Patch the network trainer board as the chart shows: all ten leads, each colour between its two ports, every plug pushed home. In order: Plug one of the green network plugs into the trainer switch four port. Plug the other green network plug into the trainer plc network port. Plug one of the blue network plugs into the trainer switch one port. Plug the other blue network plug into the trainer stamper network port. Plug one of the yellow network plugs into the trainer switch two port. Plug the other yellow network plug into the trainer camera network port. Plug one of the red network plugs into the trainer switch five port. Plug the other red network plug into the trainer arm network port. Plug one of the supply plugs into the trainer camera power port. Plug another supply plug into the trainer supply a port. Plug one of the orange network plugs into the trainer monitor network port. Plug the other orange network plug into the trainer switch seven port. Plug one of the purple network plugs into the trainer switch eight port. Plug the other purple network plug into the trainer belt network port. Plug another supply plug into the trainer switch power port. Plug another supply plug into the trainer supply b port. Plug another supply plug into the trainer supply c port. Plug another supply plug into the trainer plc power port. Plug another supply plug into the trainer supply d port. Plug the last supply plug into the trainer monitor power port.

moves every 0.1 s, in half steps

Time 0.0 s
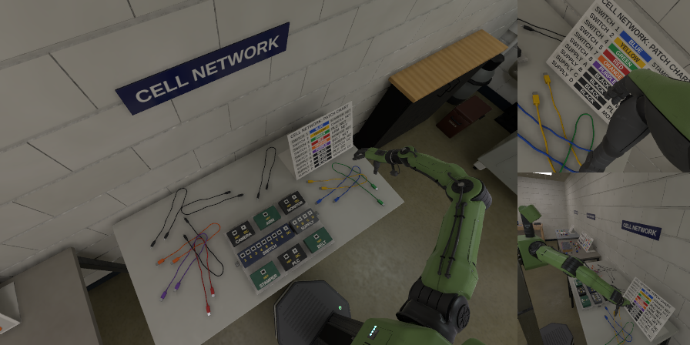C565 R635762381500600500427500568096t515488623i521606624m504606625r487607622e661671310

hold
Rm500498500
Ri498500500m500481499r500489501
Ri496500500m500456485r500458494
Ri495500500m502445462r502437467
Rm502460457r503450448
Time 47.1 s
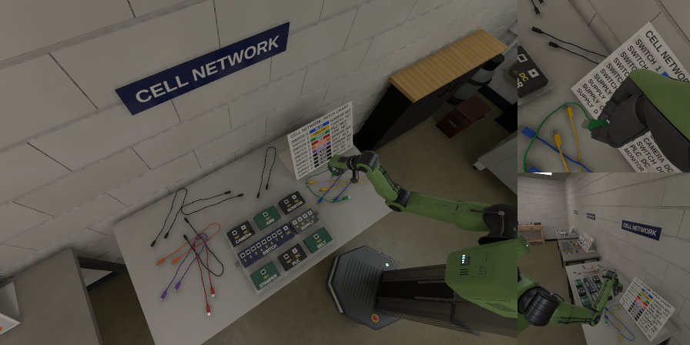C565 R596762372515599498424513564002t518534625i516559626m507545562r490543555e661755334

B500500514
B500500526
R497500498500500500500 B500500537
B500500547
B500500556
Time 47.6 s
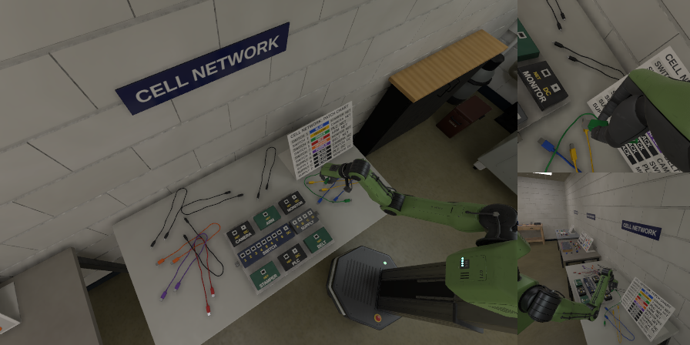C565 R583762359515599500418513555002t518534625i516559626m507545562r490543555e652755329

B500500563
R499500499 B500500570
B500500574
B500500577
R500498497 B500500579
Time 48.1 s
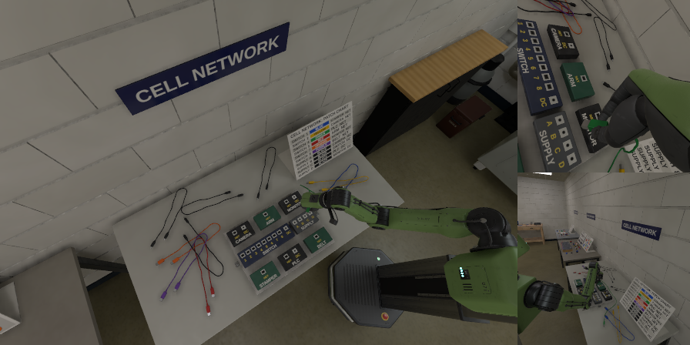C565 R558762323515599504406513532002t518534625i516559626m507545562r490543555e632755312

B500500579
Rt499515496i502483494 B500500576
B500500572
B500500568
B500500561
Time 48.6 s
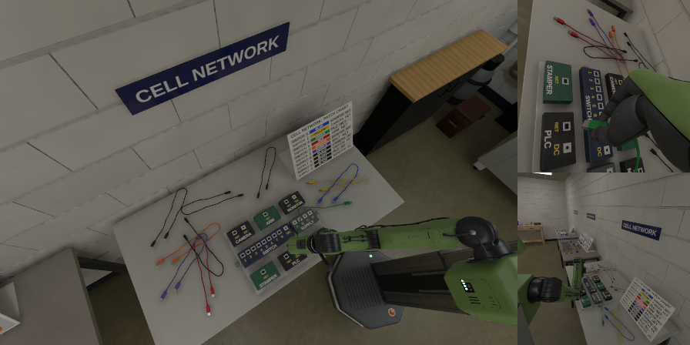C565 R543762279513599508401513504003t516534625i516558626m507545562r490543555e617755290

R501500502 B500500553
B500500544
B500500533
B500500522
B500500512
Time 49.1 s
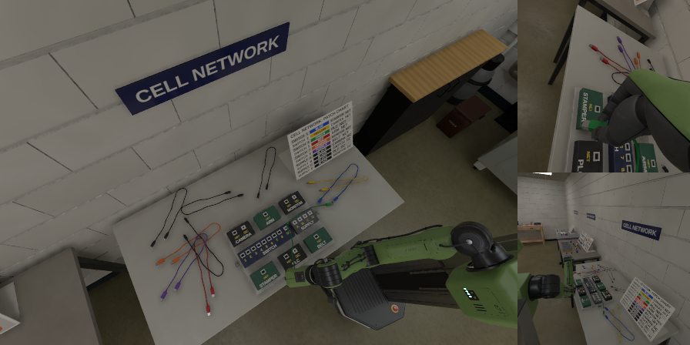C565 R540762255512599510401513489003t516534625i516558626m507545562r490543555e612755276

R500500502t501516494i503484494
hold
hold
hold
hold
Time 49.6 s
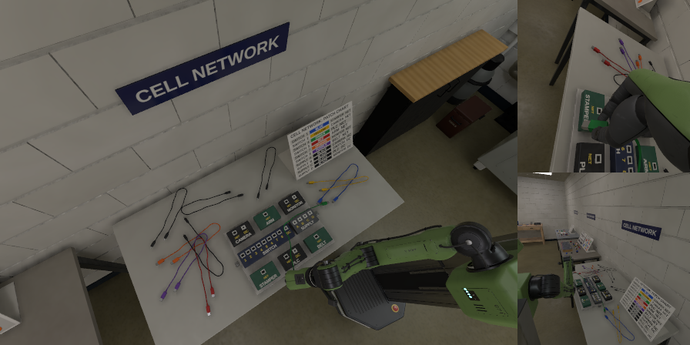C565 R540762254512599510402513488003t516534625i516558626m507545562r490543555e612755276

hold
R500502500
hold
R500502500
hold
hold
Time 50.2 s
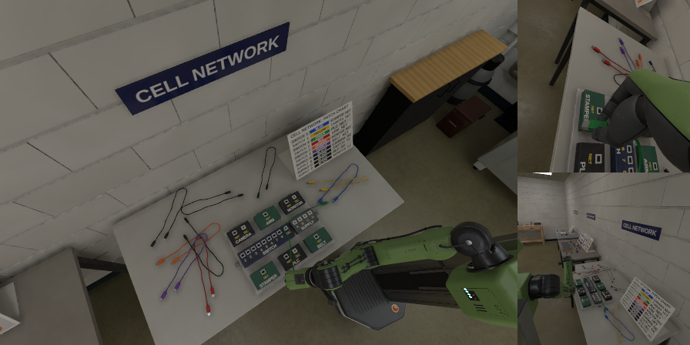C565 R540762254512599510402513489003t516534625i516558626m507545562r490543555e612755276

hold
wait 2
R482498516509488507500
R464498535518478514500
R456500546522476515500t502517494i503482493
R452504551522476515500t502520493i503479491
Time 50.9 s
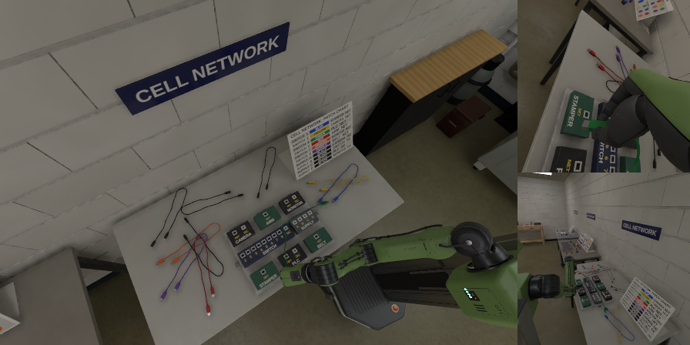C565 R534762261503598521403508477003t517534625i517558626m507545562r490543555e611754279

R450508551524478517500t503523491i504477489
R450510551524478517500t502526490i505474488
R452514553526478517500t503529488i506472487
R452518553526478517500t502532486i506470485
R455522554526478515500i506470484
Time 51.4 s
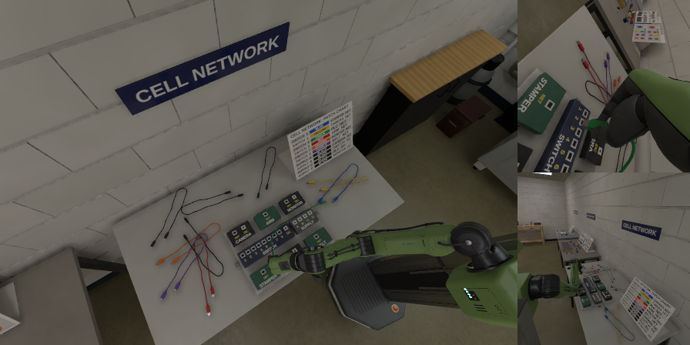C565 R519765276482589542409501458002t518534625i516558626m507545562r490543555e611754287

R459522554528480514500
R463524555528480514500
R467528555526482515500
R471542544520486514500
R480556533509492509500
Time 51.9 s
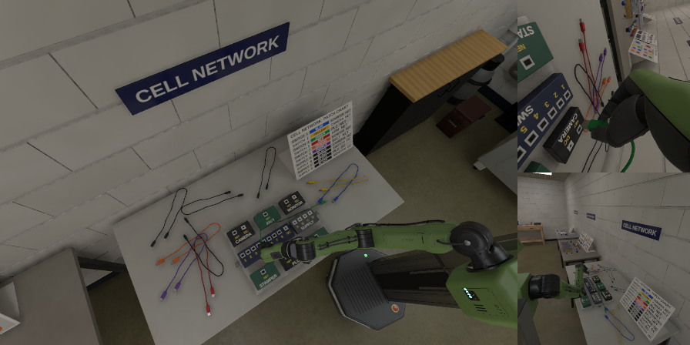C565 R508773290463574557418502443002t518534625i516558625m507545562r490543555e613755295

R488560520501498506500
R495558511497502504500t502529488i505473487
R499554506494502503500t501521493i504480492
R500546502t500516495i502485494
R500540500498500500500i499484494
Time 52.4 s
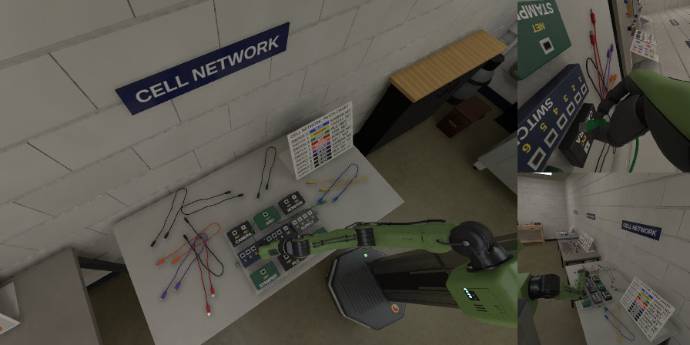C565 R506788294461574555418498443002t515535625i523558626m507545562r490543555e616757296

R500534500498500500500t504515495i495483493
R500526498t506516495i501484494
R502518498
R502510500500500500500
R500504498t500516495
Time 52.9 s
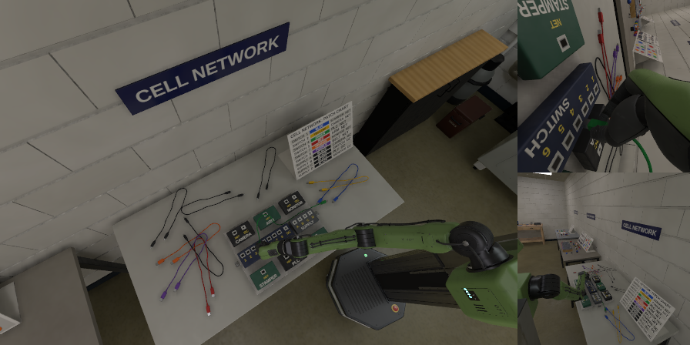C565 R507795294460574554418498443003t519534625i516558626m507545562r490543555e616758296

hold
R500498498500500500500
hold
R502502498505498495500t499516495
R501506496515492488500
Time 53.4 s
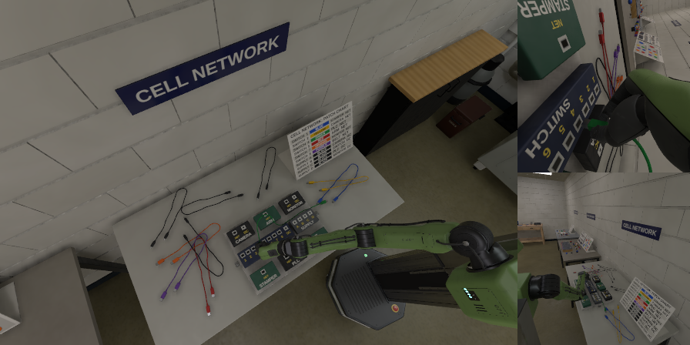C565 R507795294461574555418500442003t519534625i516558626m507545562r490543555e616757295

R499508494517488488500
R499508496509494493500
R502506502
R503506504
R502506502
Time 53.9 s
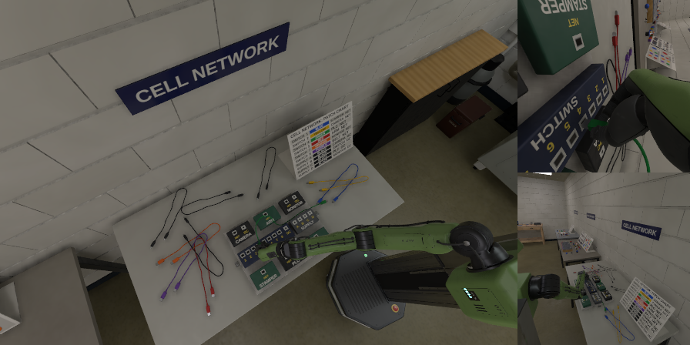C565 R507797294463572558422509439003t518534625i516558626m507545562r490543555e614756293

hold
Rt499519493i503481492
Rt500522492i504478491
Rt501525490i505475488
Rt501527489i505472487
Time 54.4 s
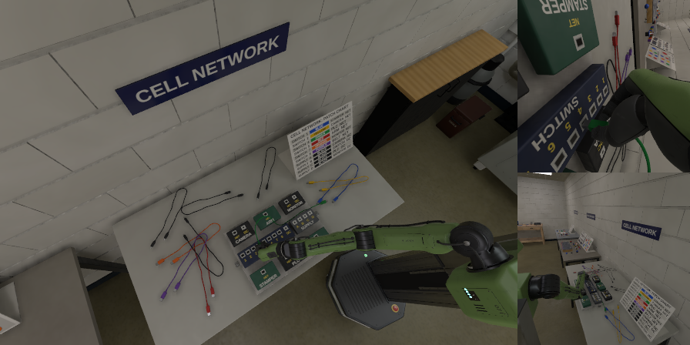C565 R507797293463572558422509439002t517535625i516558626m507545562r490543555e614756293

Rt502530487i506470485
R500500500t502531486i506469484
R500496502
R498494502t502529487i506471485
R496494501t501521492i504478491
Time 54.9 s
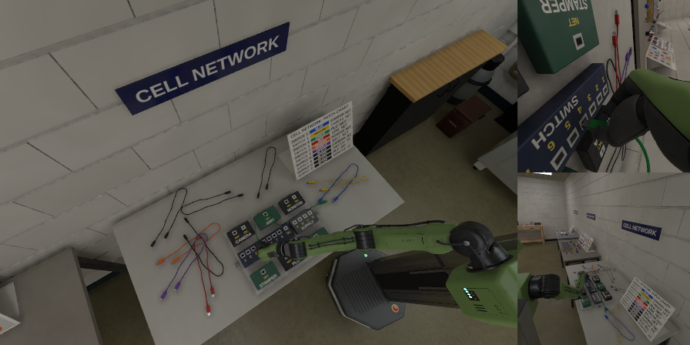C565 R507797294463572558421509439002t517535625i516558626m507545562r490543555e614756293

R496496499t500515495i503484494
R497498496
R499498496
hold
hold
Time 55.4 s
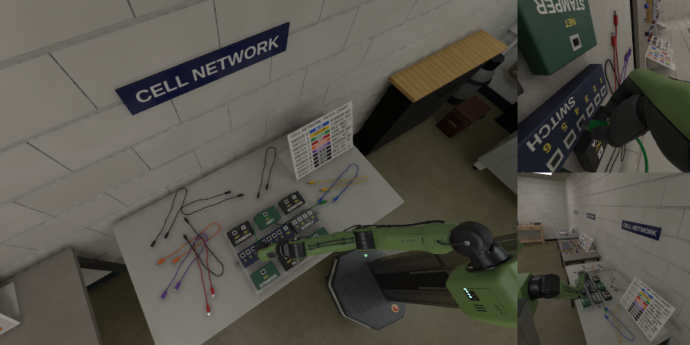C565 R506796293463572558422509439003t517534625i516558626m507545562r490543555e614756293

hold
hold
hold
R502500498
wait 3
R498500502495504507500
R499500506487508512500
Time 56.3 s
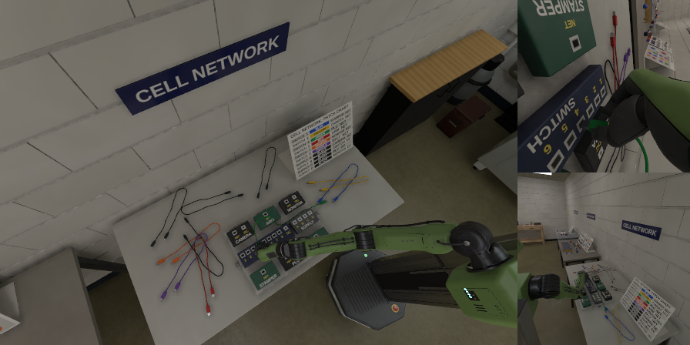C565 R506796293462573557421506439003t517534625i516558626m507545562r490543555e614756293

R501502506
R500504502496502503500
R500508500
R500508500
hold
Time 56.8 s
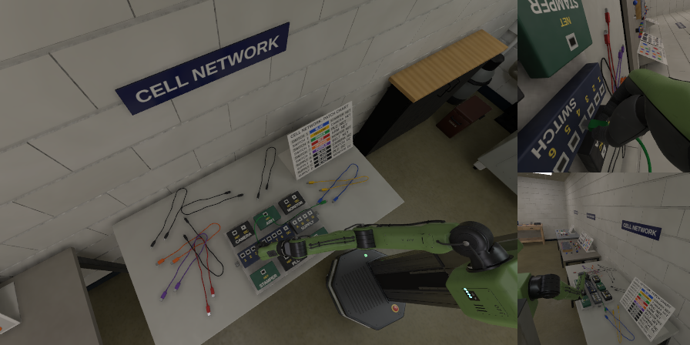C565 R506797294461574555419501441003t517534625i516559626m507545562r490543555e615757294

hold
hold
R502508502
R506516501t501517494i502482493
R506520503t502519494i503480492
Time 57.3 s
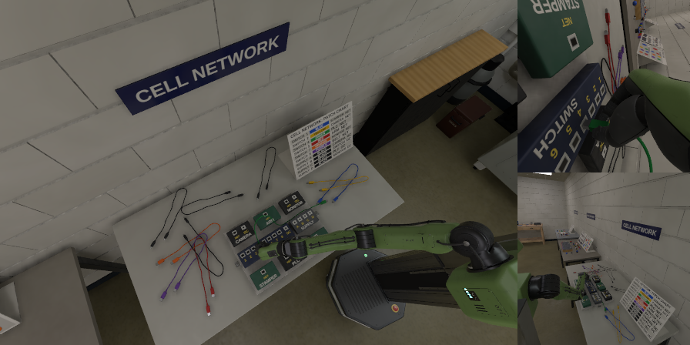C565 R507798294460574555419500441002t516535625i516559626m507545562r490543555e616758295

R505526505t503522492i504477490
R505528505t503525490i505473488
R507528507t503528488i505470485
R507532509t503530486i504466482
R505534509t505533484i507464480
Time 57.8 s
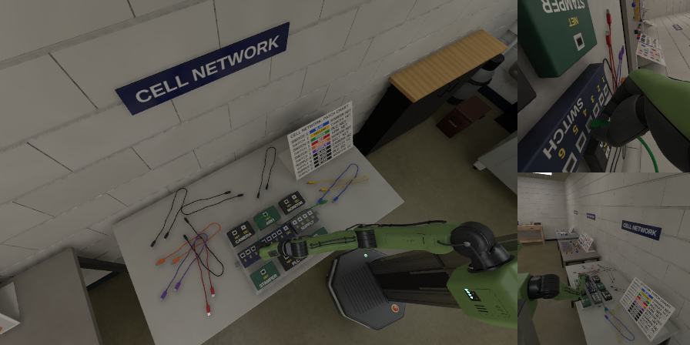C565 R507800294459573554420499441001t516536624i516559626m507545562r490543555e616758295

R505534507
R505534507501500494500t503534483i507465481
hold
hold
hold
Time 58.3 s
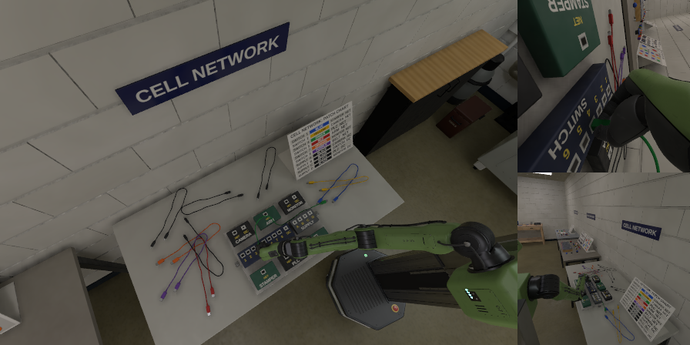C565 R507801294459573554420499440000t515538624i515561626m507545562r490543555e616758295

R503512504
R500500500
R498496500t505532484
hold
R502502500
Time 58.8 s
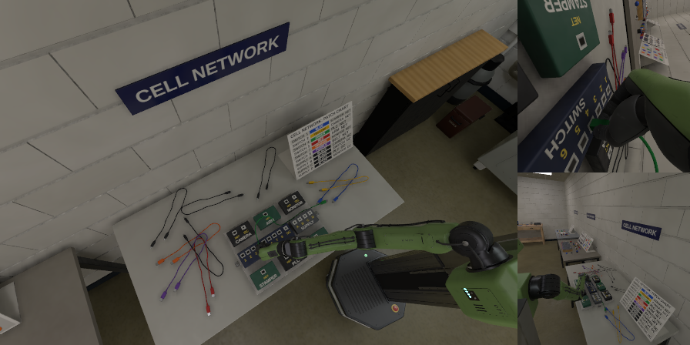C565 R507800294461574555419501441000t516537624i516560626m507545562r490543555e616758294

R502508500
R502506500
R502502500t503525489i505472487
R500500500t501509497i502490497
Rt500499500i500501500
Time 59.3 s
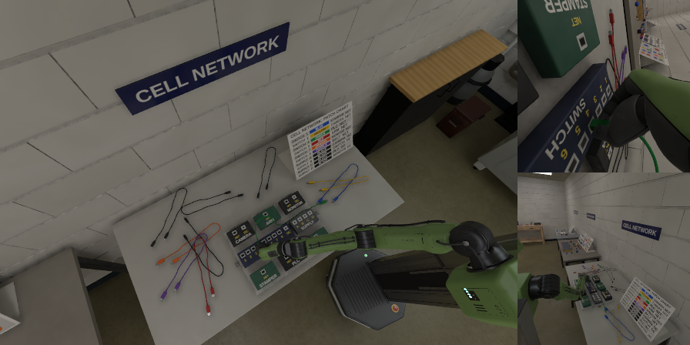C565 R507800294461574555420501441001t516537624i516561626m507545562r490543555e616758294

Rt500498500i500502500
Rt500497500i499503500
Rt500496500i499503500
R500500500t500495500i500503499m500499505r500498504
Ri500500499m500499504r500497506
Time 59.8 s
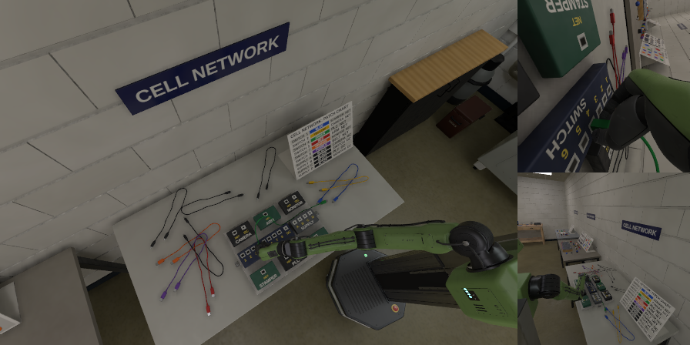C565 R507801294461574555419501441009t516531624i515565626m507544564r490543556e616758294

Rm500499508r500497507
Rr500499506
Rr500500505
R500500502m500500502
Rm500500502
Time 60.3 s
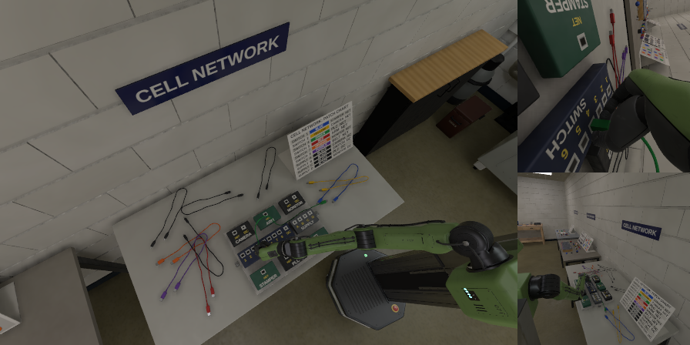C565 R507801294461574555419501441010t516529624i515565625m507543572r490540566e616758294

Rm500500502
Rm499500502
R502498498
R505486493
R508472487
R510456483
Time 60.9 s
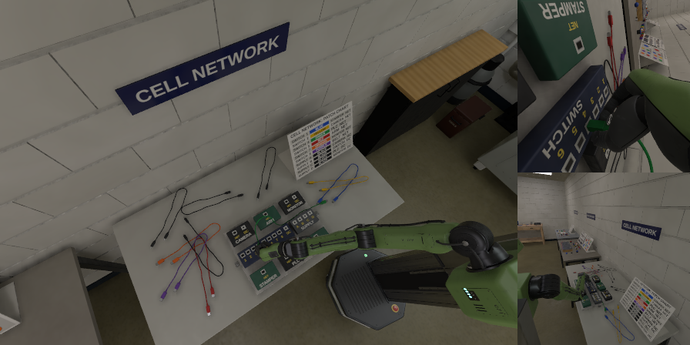C565 R508798292461574555420501441009t516529624i515565625m506543574r490540566e617759295

R510442483502500500500
R510426485504498499500
R514418486508496499500t500495500i500504500
R530430486516488498500
R547448488524482499500
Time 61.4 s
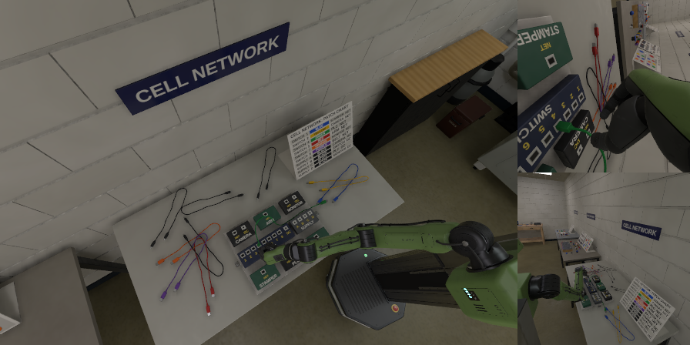C565 R513779288458570558422506437014t515526624i516567625m506543574r490540566e618759296

R555472489528478498500
R555490491528476498500
R555502491528474498500
R555502491528474498500
R555500489528476496500
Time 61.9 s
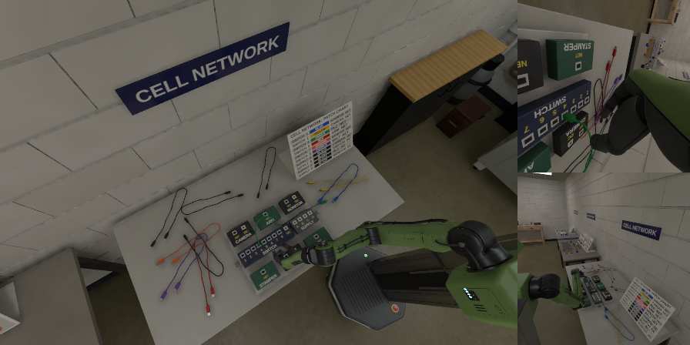C565 R527775285445555563439525425016t515525624i516569625m506543574r490540566e629766300

R555500491528476496500
R558500492528474498500
R558502494528474498500
R558502494526476497500
R559502492526476497500
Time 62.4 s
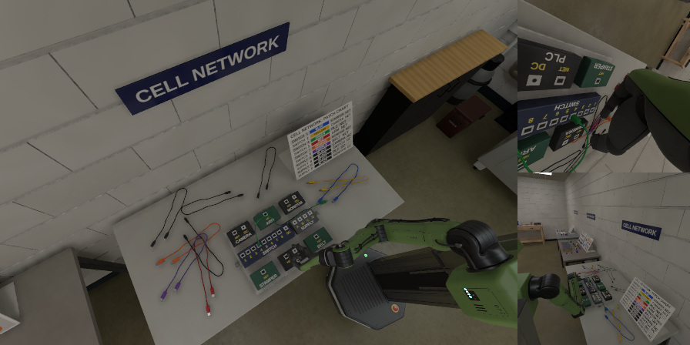C565 R542774283431540560458546422016t515525624i516569625m506543574r490540566e641771304

R559502492528474496500
R560502494528474496500
R562502494526476497500
R564502496526476495500
R564504498527476492500
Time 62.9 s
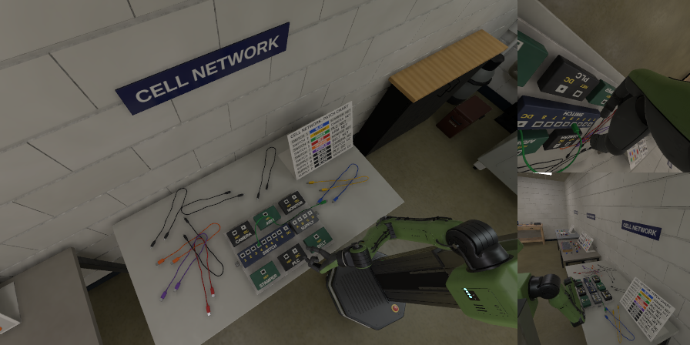C565 R559774281418529550479566428016t515525624i516569625m506543574r490540566e655774308

R566506497527476490500
R569510501526478486500
R569514505526478484500
R570520507526480480500
R568524511523482479500
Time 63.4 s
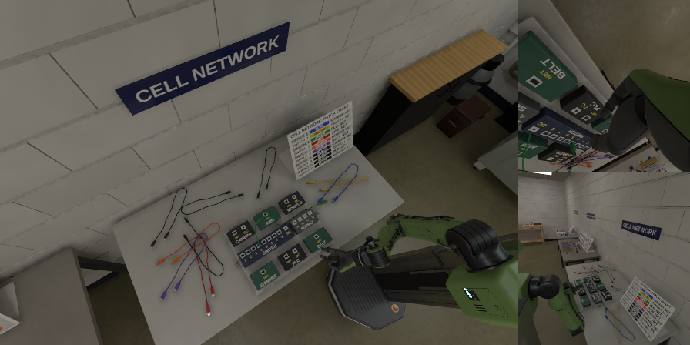C565 R578778281412529538504583445016t515525624i516569625m506543574r490540566e668775310

R567530515523484477500
R565534522523486475500
R564538528523490473500
R563540532522490471500
R559538533522492471500
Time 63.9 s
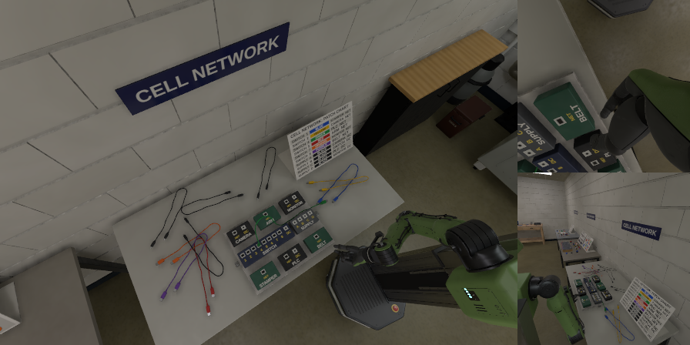C565 R596788287416542534530589466016t515525624i516569625m506543574r490540566e679774314

R552532529519494473500
R532520516512496484500
R511508505
hold
R500500500
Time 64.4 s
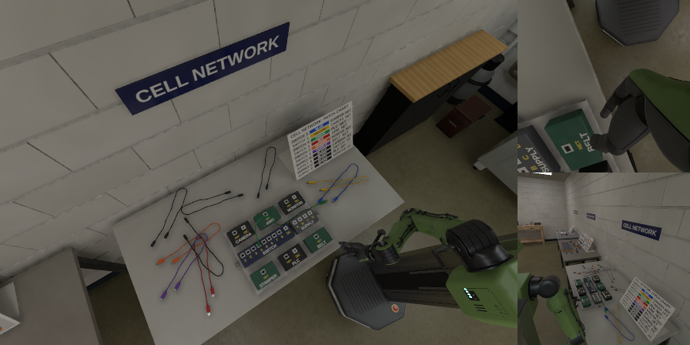C565 R603792291420549535543587475016t515525624i516569625m506543574r490540566e683773316

R502500500502500498500
R509498505507498489500
R517498510512494482500
R524504517514494482500
R529510524514496484500
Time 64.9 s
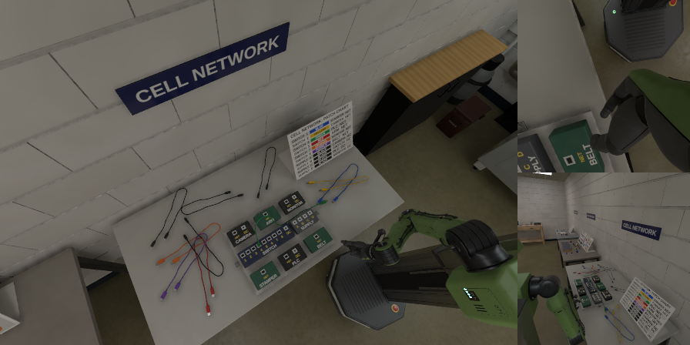C565 R608793294425555537553583485016t515525624i516569625m506543574r490540566e682773315

R533516538516496486500
R532518546517498488500
R529518553519498487500
R521514550519498489500
R510508531511498492500
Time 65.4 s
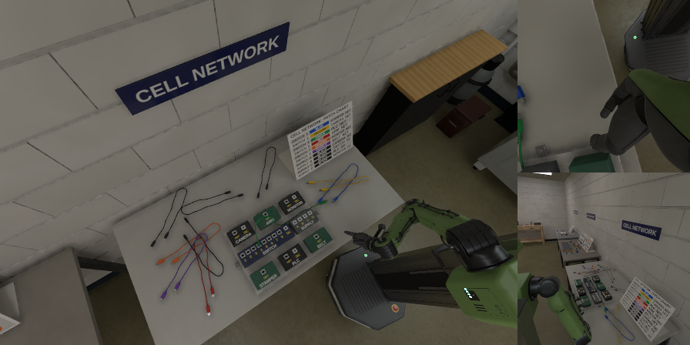C565 R615797307430557544563578499016t515525624i516569625m506543574r490540566e685767325

R503502510504500497500
hold
hold
hold
R500494502
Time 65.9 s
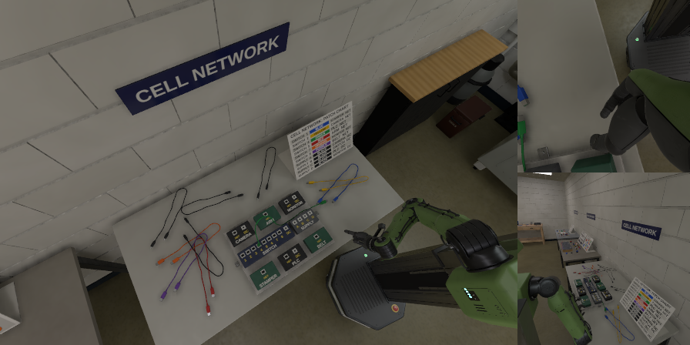C565 R616797307431557544563578499016t515525624i516569625m506543574r490540566e685767326

R500482502e498484500
R500468500500500500500e500468500
R500456500e498460498
R500448500e494460501
R498448500e496458501
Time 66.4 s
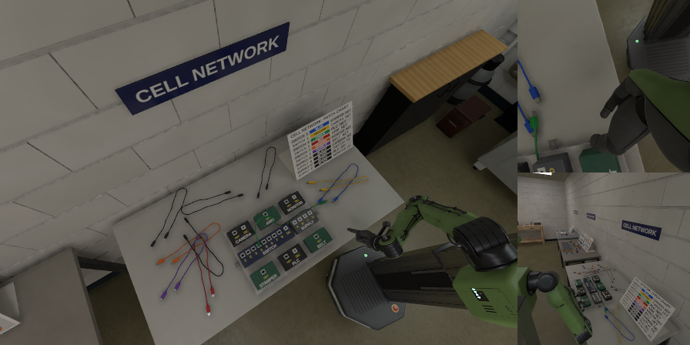C565 R615786307430556545563578500016t515525624i516569625m506543574r490540566e685759326

R500452500e498458500
R500456502e500458500
R500458502e500458500
R500458500e500458500
R500458500e500458500
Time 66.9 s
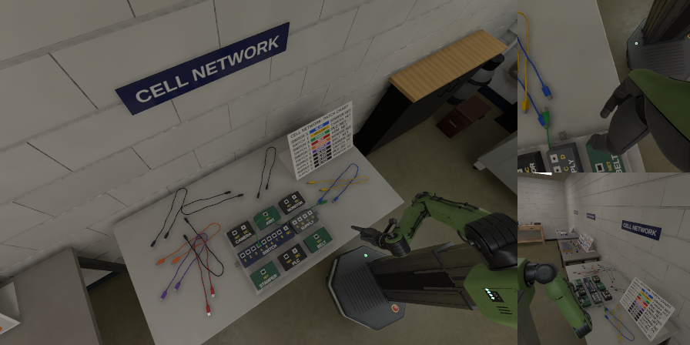C565 R616774307430556545563578500016t515525624i516569625m506543574r490540566e685747326

R500456500e498458500
R500456502e500458500
R500458502e500458500
R500460500e500458500
R500466500e504458499
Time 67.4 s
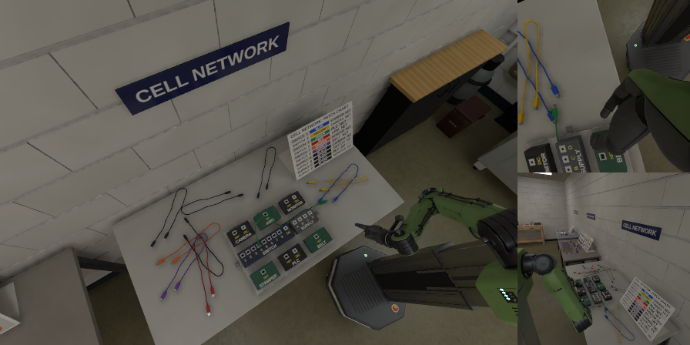C565 R615763307430556545563578500016t515525624i516569625m506543574r490540566e685735326

R500480500e504468499
hold
R500498500
hold
hold
hold
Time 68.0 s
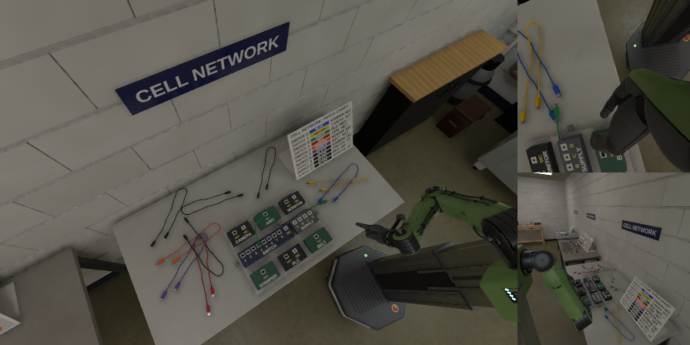C565 R615761307430557544563578499016t515525624i516569625m506543574r490540566e685731326

B503500499
B509500496
B517500492
B525500488
B533500485
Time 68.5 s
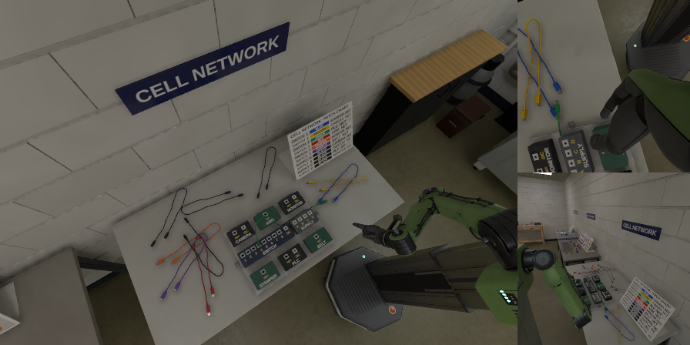C565 R611761307431556546563578498016t515525624i516569625m506543574r490540566e681731325

B541499481
B548499478
B553499476
B558499474
B563498471
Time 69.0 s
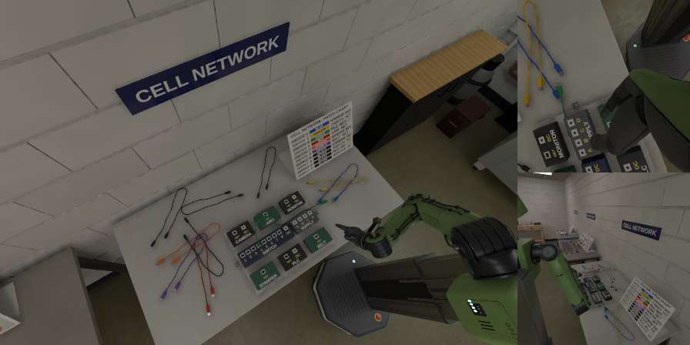C565 R591761306435556551562578493016t515525624i516569625m506543574r490540566e662731318

B566498470
B568498469
R501500502 B570498469
B571498468
B570498468
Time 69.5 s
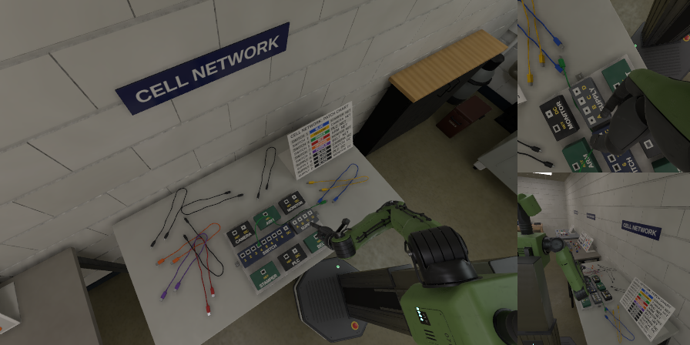C565 R563761308442556559561578486016t515525624i516569625m506543574r490540566e635731311

B568498469
B566498470
B563498472
R500500500 B558498474
B554498476
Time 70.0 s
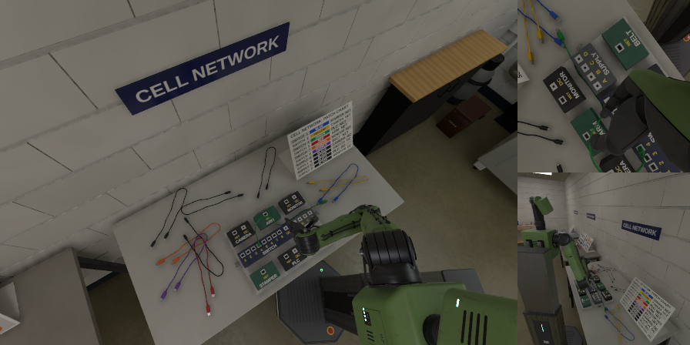C565 R536761313449556565559578479016t515525624i516569625m506543574r490540566e609731307

B548499479
B541499483
B534499485
B526499488
B518500493
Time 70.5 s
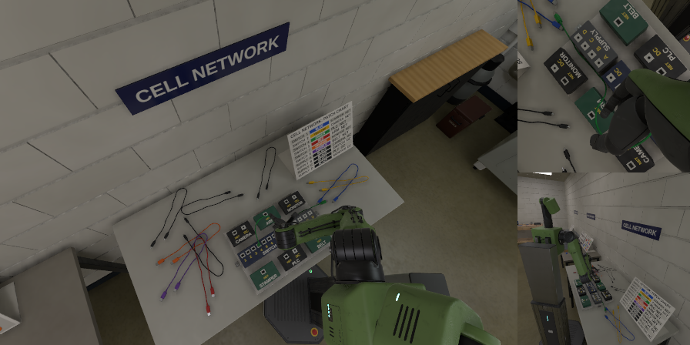C565 R521762317454557568558578475016t515525624i516569625m506543574r490540566e593731307

B510500497
B503500496
B500500489
B499500476
B500500463
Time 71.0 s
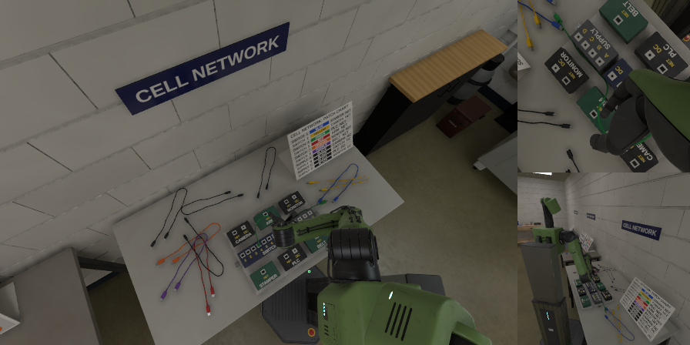C565 R522761319456556570557578473016t515525624i516569625m506543574r490540566e593731306

B500500452
B500500444
B500500436
R503500500 B500500430
R503500500 B500500426
